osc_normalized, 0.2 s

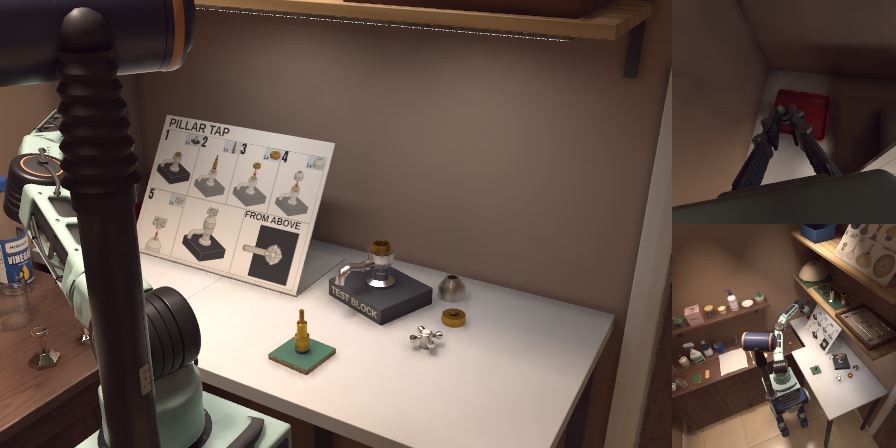R 627 -567 98, 25 -56 -79, -92 -40 0, 16. Base. Camera -587 586 689, 46 -80 -39, -86 -50 0

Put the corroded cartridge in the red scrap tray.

[0.000, -0.003, 0.002, 0.000, 0.000, 0.000, 1.00, 0.000, 0.000, 0.000]
